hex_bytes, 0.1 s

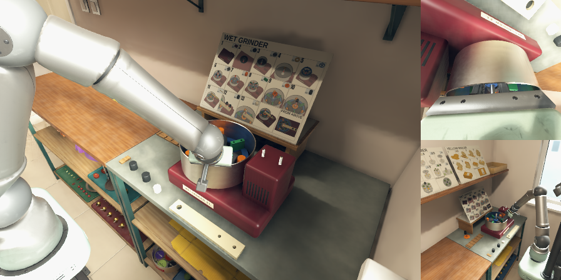R 9 500 547, 9 81 58, -99 0 14, 24. Base. Camera 1494, 0 60 80, 100 0 0

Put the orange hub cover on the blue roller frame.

7947FE76080981E840C7C800800800
